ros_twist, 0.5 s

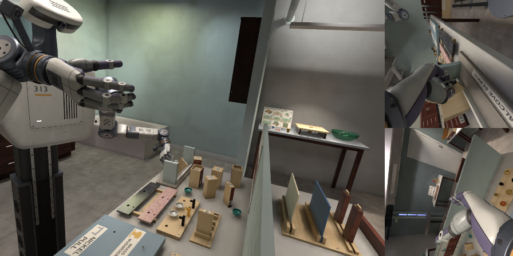R 499 -18 566, 44 89 12, 83 -35 -43, 96, tips 15 -12 123, 21 106 124, 4 106 125, -13 107 122, -28 104 102. L 202 544 76, 75 19 -63, -23 97 2, 4, tips 15 -35 124, 24 -55 125, 7 -54 125, -10 -43 56, -22 -41 51. Base. Camera 878 -285 579, -55 80 -24, 80 59 11

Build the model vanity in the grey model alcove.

right_twist: {linear: {x: 0.000, y: 0.000, z: 0.000}, angular: {x: 0.00, y: 0.00, z: 0.00}}
right_gripper: {position: 0.096}
right_thumb: {thumb_x: 0.000, thumb_y: 0.000, thumb_z: 0.000}
right_index: {index_x: 0.000, index_y: 0.000, index_z: 0.000}
right_middle: {middle_x: 0.000, middle_y: 0.000, middle_z: 0.000}
right_ring: {ring_x: 0.000, ring_y: 0.000, ring_z: 0.000}
right_little: {little_x: 0.000, little_y: 0.000, little_z: 0.000}
left_twist: {linear: {x: -0.001, y: -0.001, z: -0.002}, angular: {x: 0.02, y: -0.08, z: 0.00}}
left_gripper: {position: 0.000}
left_thumb: {thumb_x: 0.000, thumb_y: 0.000, thumb_z: 0.000}
left_index: {index_x: 0.000, index_y: 0.000, index_z: 0.000}
left_middle: {middle_x: 0.000, middle_y: 0.000, middle_z: 0.000}
left_ring: {ring_x: 0.000, ring_y: 0.000, ring_z: 0.000}
left_little: {little_x: 0.000, little_y: 0.000, little_z: 0.000}
cmd_vel: {linear: {x: 0.000, y: 0.000}, angular: {z: 0.000}}
